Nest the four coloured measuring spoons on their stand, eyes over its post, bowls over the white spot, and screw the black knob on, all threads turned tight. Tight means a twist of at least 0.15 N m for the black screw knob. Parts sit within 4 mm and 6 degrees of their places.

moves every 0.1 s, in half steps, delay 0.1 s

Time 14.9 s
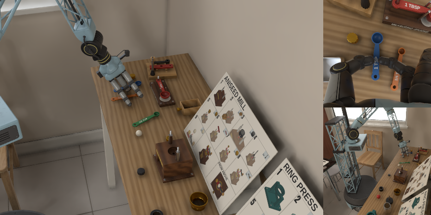C540 R463788635546588513539493408009t500481659i530621660m500513661r470621660e392622600

R498462500496496499500t500510494i500494505m500484491r500491507
R500452498494492501500i500495503r500492506
R498446500492488501500i500495503r500492505
R496446497492488499500r500494504e409492522
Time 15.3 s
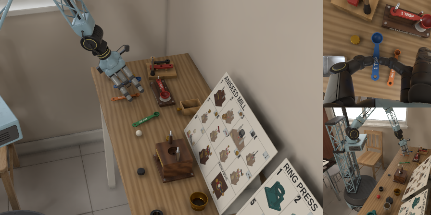C540 R463781635545588512543491410008t500481659i530611668m500513661r470613667e381619602

R492446497490484498500r500495503e421488512
R474448486476462498500i500504497r500494503e418484503
R453452474458436499500e413480496
R442468469449420500500e433480491
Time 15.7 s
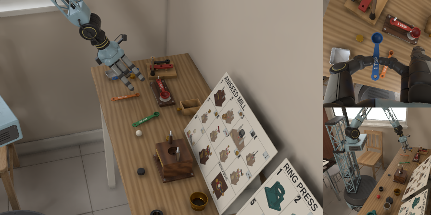C540 R461769634544589511558481421008t500481659i530603674m500513661r470605672e364616603

R445486467449414502500r500495502e453484490
R453498464448412506500r500495502e478486488
R463500464450412508500r500495502
R495500469452412511500r500496502
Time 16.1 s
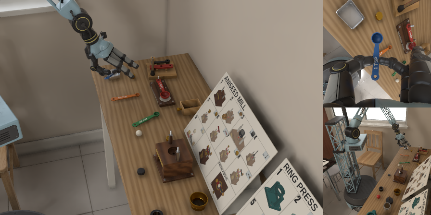C540 R449765626539592503591462482008t500481659i530602674m500513661r470598674e354611600

R528500476454410511500
R549500488455410513500
R551500496457410517500
R553500500458410520500
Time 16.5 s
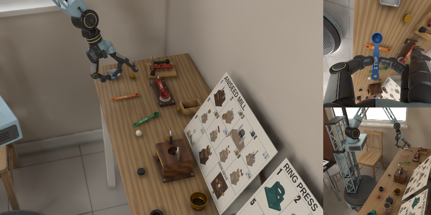C540 R452765621533594494579475555008t500481659i530602674m500513661r470595676e364609597

R554500503462410520500
R552498504464408523500e580508478
R550498506466408523500
R549500508468412525500
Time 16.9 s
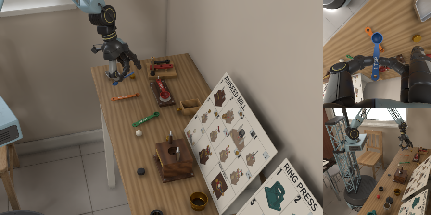C540 R463765621526595485525508596008t500481659i530602674m500513661r470595676e382610593

R550500506470416526500
R550500506474418526500
R547500508476420526500
R547502508477422529500
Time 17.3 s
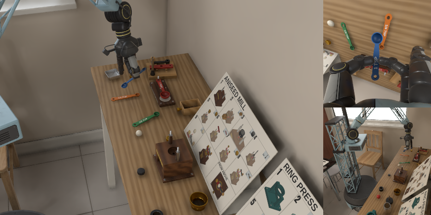C540 R474765623521595477459529586008t500481659i530602674m500513661r470595676e399614588

R549502510479422529500
R551500508479424529500e561538487
R551502508481426529500
R553504510483428532500
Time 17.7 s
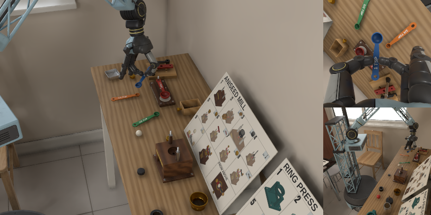C540 R485765624515594471413527542008t500481659i530602674m500513661r470595676e414621584

R557506509483430532500
R558508507485436530500
R549516508490448523500
R534524505494466515500
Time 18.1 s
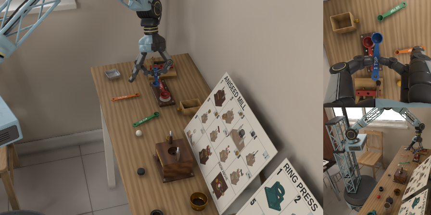C540 R497766626510593464401506489008t500481659i530602674m500513661r470595676e428633582

R516526503497482508500
R506522503500492502500
R502512500500496500500
hold
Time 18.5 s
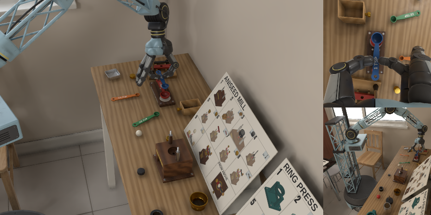C540 R502771627509592463404498472008t500481659i530602674m500513661r470595676e433640582

R498502500
hold
hold
R502508498500502502500
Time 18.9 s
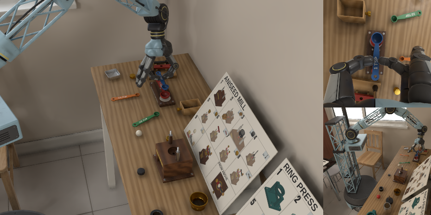C540 R501772627509592463404498471008t500481659i530602674m500513661r470595676e433640583

R502516498501502504500
R500518498
R500514500
R498514500
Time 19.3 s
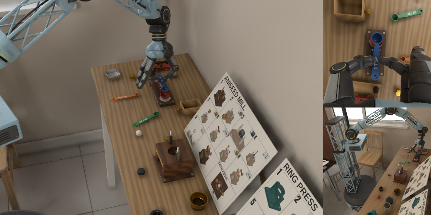C540 R502775627507593463404496472008t500481659i530602674m500513661r470595676e435642582

R500518500
R500520498
R500520500
R500514500
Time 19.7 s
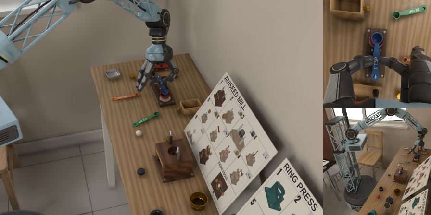C540 R502778627507593463404496472008t500481659i530602674m500513661r470595676e435645583

R500508500
hold
hold
hold
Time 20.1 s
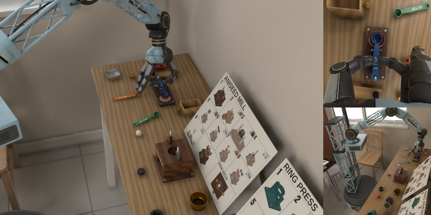C540 R502780627507593463404496472008t500481659i530602674m500513661r470595676e436646584

Rt500505498i500503498m500492496
R500498500t500501500i500501500m500499500
R500496500t500499500m500501500
R500494500
R498486498500502502500t500498500m500502500
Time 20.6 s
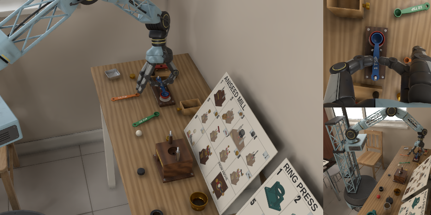C540 R502780627507593463404496472009t500481659i530602674m500513661r470595676e436646584

R497478493502504502500t500497500i500508495m500505500r500510495
R495466481508514501500t500494499i500513491m500508499r500519490
R490458464514528502500t500492499i500515489m500510499r500520488
R484462445522542503500i500509494r500516489
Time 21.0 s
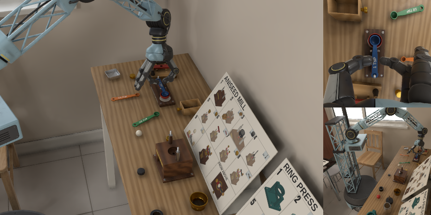C540 R501776625504594465403496476016t500478659i530609670m500517661r470603672e436642581

R478474432528554504500t500497500m500505500r500511492
R474486423532560501500i500510491r500510492
R472494421533562497500i500509492e491426403
R470502418533564493500e484430408
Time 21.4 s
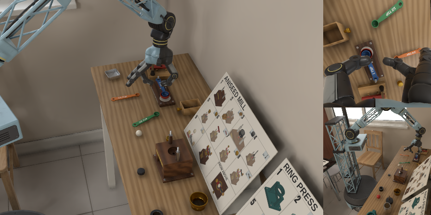C540 R497770612494599484401496513029t500472658i530617663m500525660r470621660e436627563

R471512418532564489500e482438412
R469522418530564487500r500501499e482448420
R468528422529562484500e487460431
R470534432523554483500
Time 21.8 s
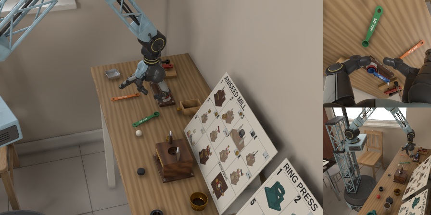C540 R490773595501599510418495556029t500472658i530624657m500525660r470624658e433613545

R477540444517544484500
R484540461512530488500
R490534476507518493500
R494526487503510496500
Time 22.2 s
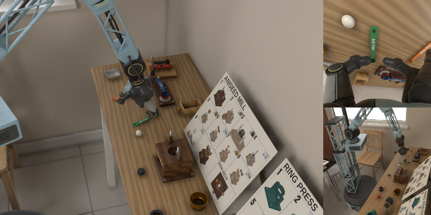C540 R486781583517596521440493580029t500472658i530624657m500525660r470625657e433611537

R496518497
R500508500
R500502500
hold
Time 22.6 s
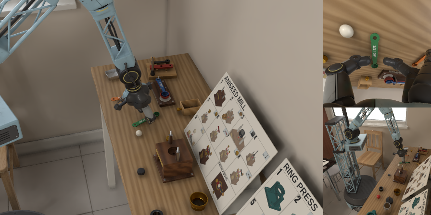C540 R485785581520596522444493582029t500472658i530624657m500525660r470625657e436613537

hold
R504512499500498498500t500502500m500498500
R507524497t500505500m500495500
R504524499t500505500
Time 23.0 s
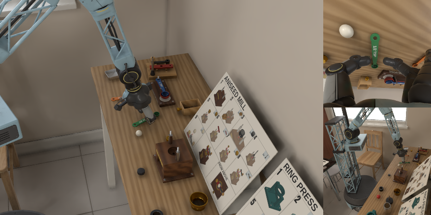C540 R486786581520595522443493582029t500473658i530624657m500525660r470625657e436614537

R502514500t500504500m500495500
Rt500503500m500495500
Rt500503500m500495500
Rt500503500m500495500
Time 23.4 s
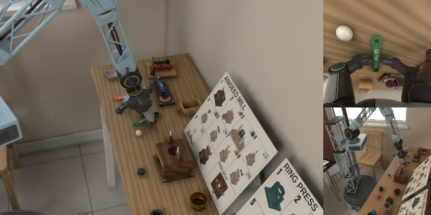C540 R486789581520595522443493582018t500477658i530624657m500519660r470625657e439616537

Rt500504500m500495500
Rt500504499m500495500
Rt500504499m500495500
Rt500500499m500499499
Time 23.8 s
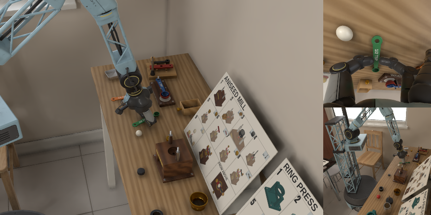C540 R486789581520595522443493582009t500481659i530624657m500513660r470625657e439616537

R500498500t500503498i500498502m500494497r500498502
R500492502t500506496i500494505m500489493r500494506
R501480504500504500500t500509495i500493506m500486491r500493506
R504466513500514500500i500492506r500492506
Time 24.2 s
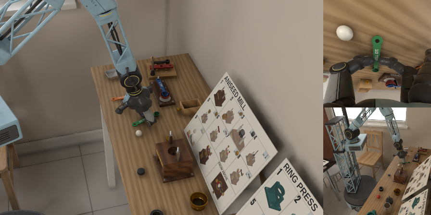C540 R486788581520595522443493582009t500481658i530622659m500513660r470623659e438616537

R507456521498526500500t500510494i500492506m500485491r500492506
R508460528498532500500i500492506r500492506
R509466530498534502500i500492505m500485492r500492505
R512472528496534501500i500492505r500492505
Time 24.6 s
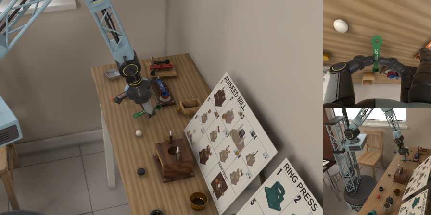C540 R488780585524595518457493590008t500481659i530613666m500513660r470613666e429610546

R511474532496536499500i500492505r500492505e446494583
R511476534496538499500i500492505r500492505
R513478532498540502500i500492505r500492504
R514480539498542502500i500493504r500495502e453510576
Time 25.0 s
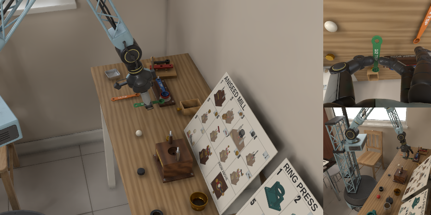C540 R490775592526596510483495598008t500481659i530604672m500513660r470604672e418608562

R516480541496546501500e456516574
R515480543496548501500i500498501r500496502e460520571
R517482547496554501500e464528571
R520484550496558501500e465538578
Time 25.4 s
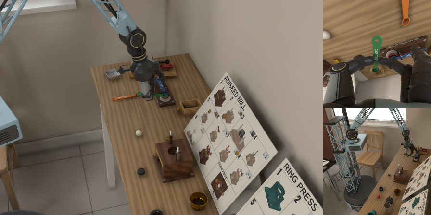C540 R493770600526596499517496598008t500481659i530597676m500513660r470598675e409611577

R524484554498562502500e467548580
R523486558498568502500e475558579
R525492561497570504500e488568573
R525498561499570504500
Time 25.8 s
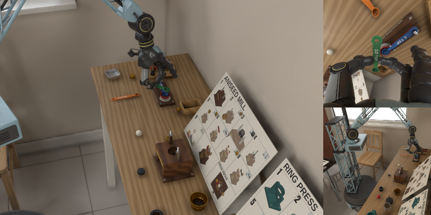C540 R497766612521597486560498580008t500481659i530597676m500513660r470595677e402621593

R524506554500566502500
R521510546500556502500
R515518535502542502500
R511524522502528500500
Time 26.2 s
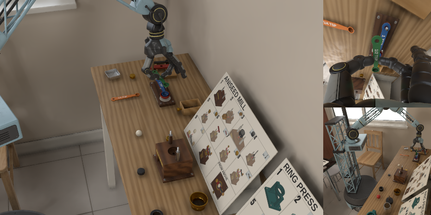C540 R502767624510597478591501542008t500481659i530597676m500513660r470595677e404637605

R506522511502516500500
R503516507
R502510502
hold
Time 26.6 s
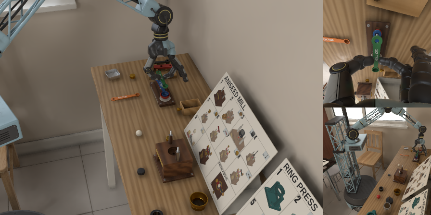C540 R503771627505597477596501528008t500481659i530597676m500513660r470595677e407644607

hold
hold
R499502496501502492500
R497506495504502488500
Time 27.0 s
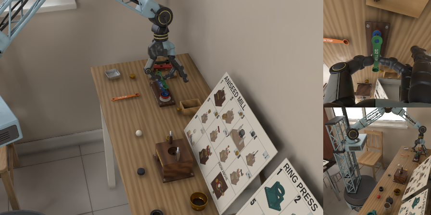C540 R503772627506597478596500528008t500481659i530597676m500513660r470595677e408644607

R496506497504500490500
R500510498
R500514498
R500514500
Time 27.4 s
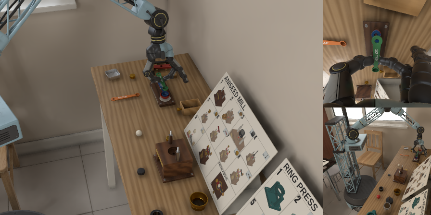C540 R503774627512597480596494528008t500481659i530597676m500513660r470595677e405642608

R500512500
R500514500
R500514500
R500514500
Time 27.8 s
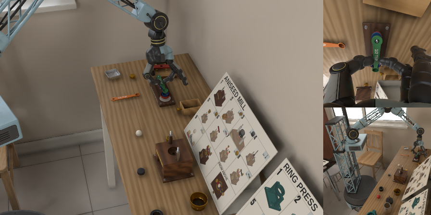C540 R503777627511597479596495528008t500481659i530597676m500513660r470595677e405644608

R500512498
R500508498
hold
hold
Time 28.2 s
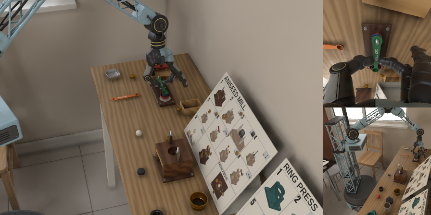C540 R503779627512597480596494528008t500481659i530597676m500513660r470595677e406645609

R500500500
hold
Rt500508496i500499500m500488493
Rt500503499i500499500m500496498
R500498500t500499500i500501500m500501500
R500496500i500501500
R500492500t500498500
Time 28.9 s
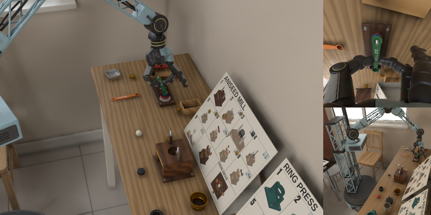C540 R503779627512597480596494528009t500481659i530597676m500513660r470595677e406645609

R500486498t500498500i500503498m500503500r500504498
R498476498500498500500t500495500i500514492m500507500r500516491
R490454498500488500500t500493500i500516490m500510500r500522486
R478434497498476500500t500493500i500516490m500509500r500522486e466444484
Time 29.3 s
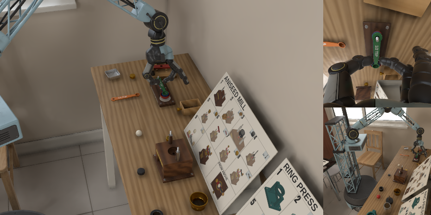C540 R503775627512597480595495530016t500477659i530605672m500517660r470603672e405643608

R461428492498460500500t500496499i500513490r500514490e451424476
R447432490498444500500i500511491r500509493
R437444486498432498500i500506495
R432458485498426498500i500505496r500505496
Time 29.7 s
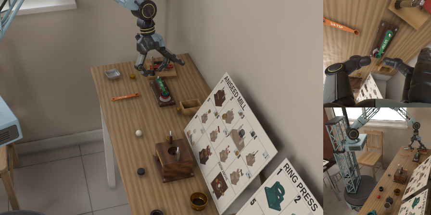C540 R494760625519597484579494560028t500473658i530618663m500524660r470620661e396627602

R430476485498426498500i500505496
R430490485498424498500i500504496r500504496
R430510483498424498500
R432528483498426498500i500503497
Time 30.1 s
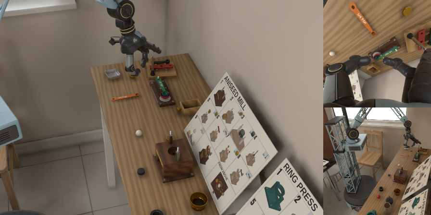C540 R479756622528596497533493594029t500472658i530622659m500525660r470624658e389608588

R437556486500430498500i500504496
R445578487502438498500
R459588489502456500500
R475586494502472500500i500505496
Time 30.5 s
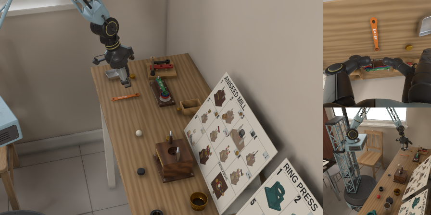C540 R466769618528595511484493598029t500472658i530621660m500525660r470625657e395604578

R488570498500486500500
R494552497500494502500i500503497
R496532497
R500520498
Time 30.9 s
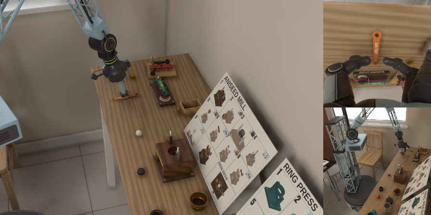C540 R463783618526596514473494596029t500472658i530625657m500525660r470625657e404612582

hold
R500502500
hold
hold
R500512500t500502500m500498499
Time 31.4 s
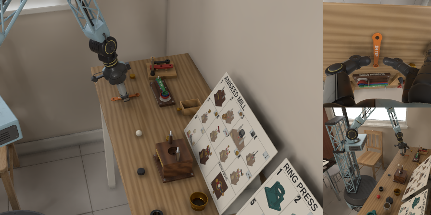C540 R463785618526596514474493596029t500472658i530625657m500525660r470625657e406613582

R500524500502502498500t500505500m500494499
R500522500m500495500
R500512500t500504500m500495500
Rt500503500m500495500
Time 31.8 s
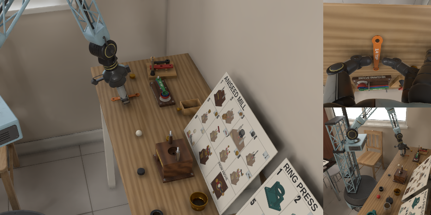C540 R463789618527595514475493596021t500475658i530625657m500520660r470625657e407616584

R500502500t500503500m500495500
Rt500503500m500495500
Rt500504500m500495500
Rt500504500m500495500
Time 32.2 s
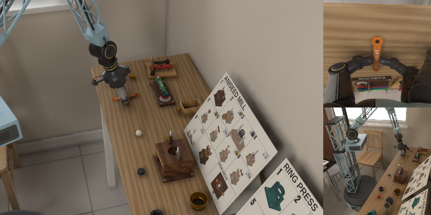C540 R463789618527595514475493596013t500479658i530625657m500515660r470625657e407616585

Rt500504500m500495500
Rt500501499i500499501m500498499
R500498500t500504497i500495504m500492495r500495504
R500490500t500507495i500493506m500487492r500493506
